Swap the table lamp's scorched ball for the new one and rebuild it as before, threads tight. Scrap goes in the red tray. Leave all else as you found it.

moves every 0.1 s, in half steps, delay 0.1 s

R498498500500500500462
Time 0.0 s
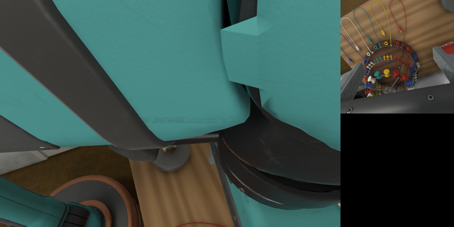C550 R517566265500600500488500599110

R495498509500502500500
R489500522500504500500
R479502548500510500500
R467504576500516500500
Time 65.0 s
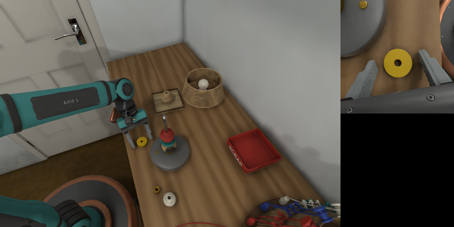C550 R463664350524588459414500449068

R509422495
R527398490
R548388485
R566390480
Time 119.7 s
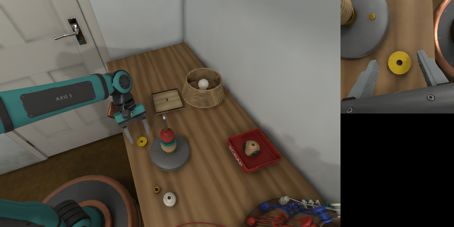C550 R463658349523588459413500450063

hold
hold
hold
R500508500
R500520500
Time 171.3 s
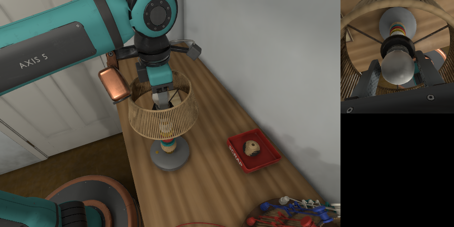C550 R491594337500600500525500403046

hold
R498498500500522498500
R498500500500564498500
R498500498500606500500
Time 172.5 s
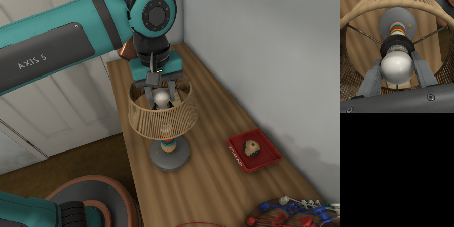C550 R491594337501600500400501504046

R496500501500640502500
R496500501500640502500
R496500501500642502500
R498500500500642500500
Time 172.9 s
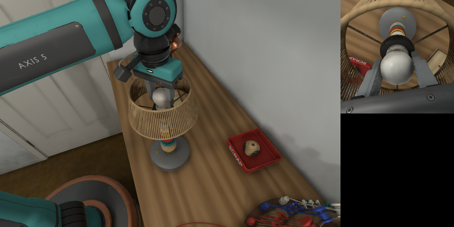C550 R491594337500600500428501569046

R498500500500642500500
R498500500500640500500
R498500500500640500500
R498500500500640500500
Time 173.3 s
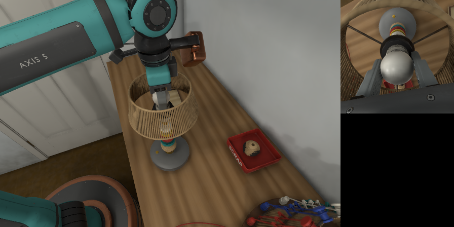C550 R491594337500600499514501599046

R498500500500642500500
R498500500500642500500
R498500500500640500500
R498500500500640500500
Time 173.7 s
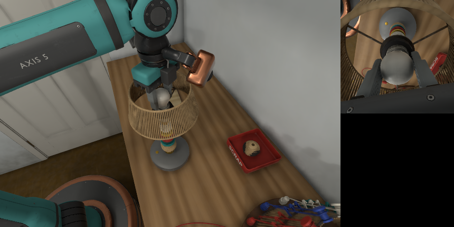C550 R491594337500600500577500564046

R498500500500640500500
R498500500500642500500
R498500500500642500500
R498500500500642500500
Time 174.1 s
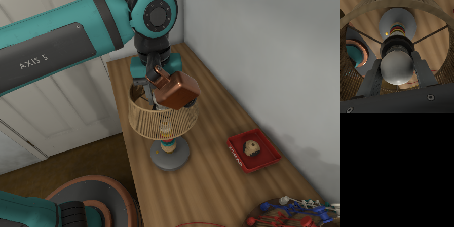C550 R491594337500600500599500486046

R498500500500640500500
R498500500500620500500
R498500500500576502500
hold
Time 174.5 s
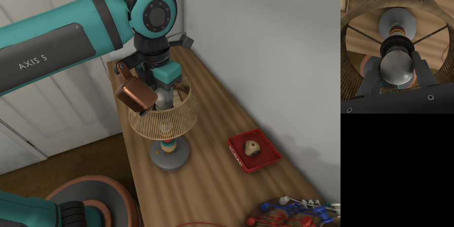C550 R491594337500600500566500425046

hold
hold
R498500500500500500500
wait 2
R498500500500498500512
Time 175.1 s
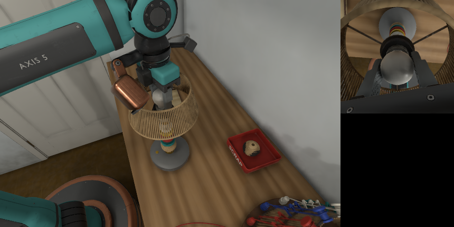C550 R491594337500600500562500422046

hold
hold
hold
R496496499500496500500
R498496498500458500500
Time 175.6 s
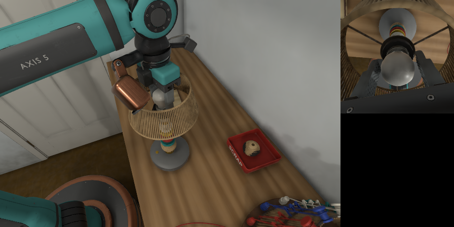C550 R491594337500600500563500422058

R498496498500414500500
R498496498502378500500
R498498498502364500500
R498498498500360500500
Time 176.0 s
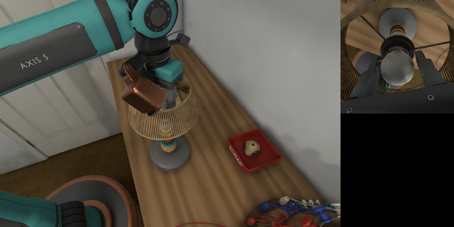C550 R491594337499600500592501462058

R498498498500358498500
R498498500500358498500
R498498498502358498500
R498498498502358500500
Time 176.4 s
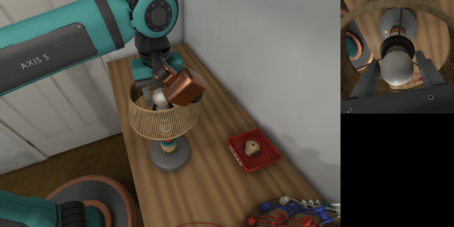C550 R491594337499600500590501543058

R498498498500360500500
R498498500500360500500
R498498500500360500500
R498496498502358500500
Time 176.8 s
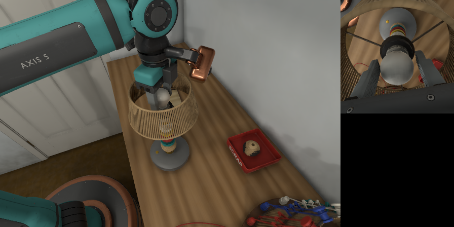C550 R491594337499600499519501598058

R498496498502358500500
R498498498502358500500
R498498498502360500500
R498498498502360500500
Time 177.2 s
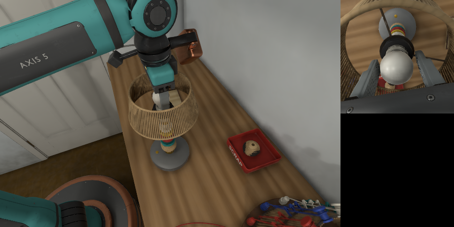C550 R491594337500600499439500579058

R498498498500360500500
R498498498500358500500
R498498500500358500500
R498498500500358500500
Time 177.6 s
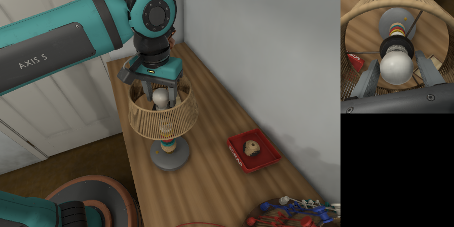C550 R491594337500600500400500508058

R498498498500360500500
R498498498500360500500
R498498498500360500500
R498498500500358500500
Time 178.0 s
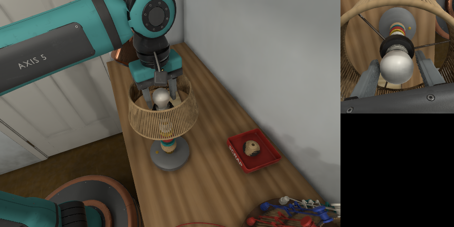C550 R491594337501600500420501439058

R498498500500358500500
R500498500500358500500
R500498498500364500500
R498498498500402500500
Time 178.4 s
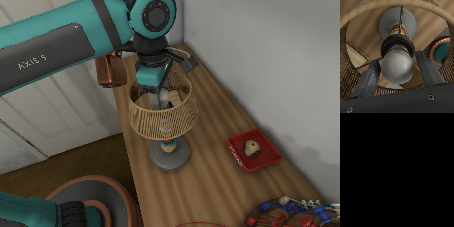C550 R491594337500600501492501400058

R498498498500446500500
hold
hold
hold
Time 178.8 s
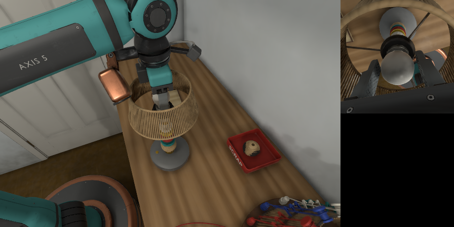C550 R491594337500600501526501403058

hold
R498498498500500500483
hold
hold
hold
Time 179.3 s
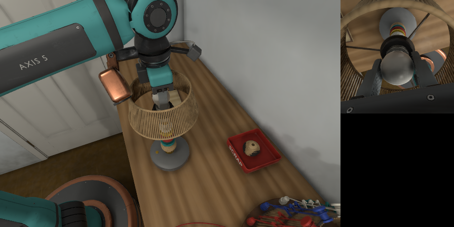C550 R491594337500600501526501403045

R498498500498522500500
R496498501498566500500
R496500499498606500500
R496500499498630500500
